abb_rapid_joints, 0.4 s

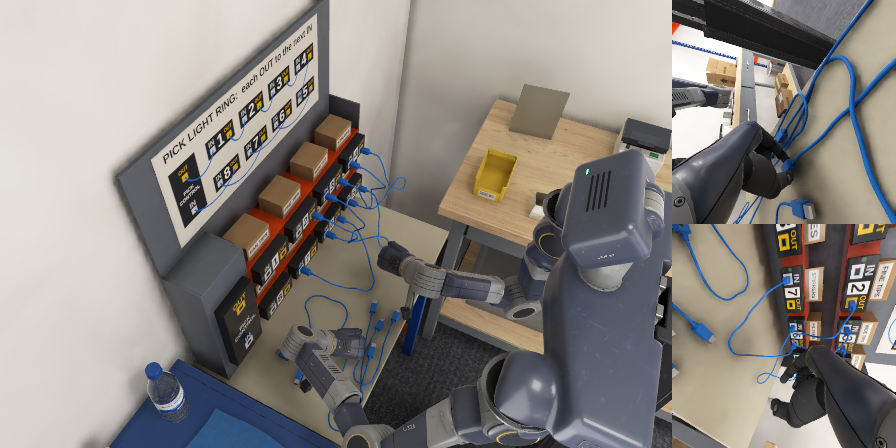R joints 13 8 -49 111 -48 -96 4, 427 -199 145, 2 -71 -71, 100 4 0, 14, tips 15 27 124, 15 68 126, 6 44 74, -10 40 66, -21 40 59. L joints 24 47 -71 54 94 -87 -153, 452 25 16, 18 -54 -82, 95 31 0, 2, tips 12 -34 124, 16 -58 126, 7 -45 63, -10 -43 56, -22 -42 51. Torso joints 653. Base. Camera 194 637 1280, 30 -58 -76, -89 -46 1
T_ROB_R: MoveAbsJ [12.9,7.5,-48.5,110.8,-48.5,-96.0,3.9], vmax, fine, tool0;
T_ROB_R: g_MoveTo 14.0;
T_ROB_R: Set_thumb [14.8,26.6,124.2];
T_ROB_R: Set_index [15.2,67.5,125.7];
T_ROB_R: Set_middle [6.4,43.7,74.1];
T_ROB_R: Set_ring [-9.9,40.2,65.6];
T_ROB_R: Set_little [-21.0,39.6,59.0];
T_ROB_L: MoveAbsJ [23.6,47.0,-71.4,54.1,93.9,-86.8,-152.6], vmax, fine, tool0;
T_ROB_L: g_MoveTo 2.0;
T_ROB_L: Set_thumb [12.1,-34.5,123.8];
T_ROB_L: Set_index [15.8,-58.2,125.6];
T_ROB_L: Set_middle [6.6,-44.7,62.7];
T_ROB_L: Set_ring [-9.9,-43.0,55.9];
T_ROB_L: Set_little [-21.9,-41.9,50.7];
Set_torso [653.3];
Set_base [0.0,0.0,0.0];

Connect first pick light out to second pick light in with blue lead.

T_ROB_R: g_MoveTo 13.5;
T_ROB_R: Set_thumb [14.7,26.7,124.2];
T_ROB_R: Set_index [14.7,66.4,125.6];
T_ROB_R: Set_middle [6.2,43.0,73.7];
T_ROB_R: Set_ring [-9.9,40.2,65.8];
T_ROB_R: Set_little [-20.7,39.6,59.0];
T_ROB_L: g_MoveTo 4.5;
T_ROB_L: Set_thumb [11.9,-31.8,124.0];
T_ROB_L: Set_index [15.5,-60.4,125.7];
T_ROB_L: Set_middle [6.5,-44.8,63.4];
T_ROB_L: Set_ring [-10.0,-43.3,55.9];
T_ROB_L: Set_little [-21.5,-41.9,50.6];
Set_base [-0.1,0.0,0.0];
